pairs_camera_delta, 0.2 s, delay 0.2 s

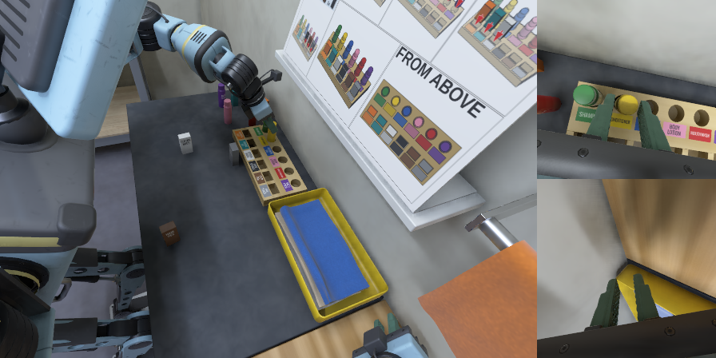R 229 284 540, 35 -11 93, -72 60 34, 20. L 9 -166 855, 38 46 80, 34 74 -58, 31. Base. Camera 1440, 9 -64 -77

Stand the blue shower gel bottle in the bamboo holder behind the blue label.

L: position x=+0 y=-5 z=-6 | base forward=+0 left=+0 turn_left=+0.0
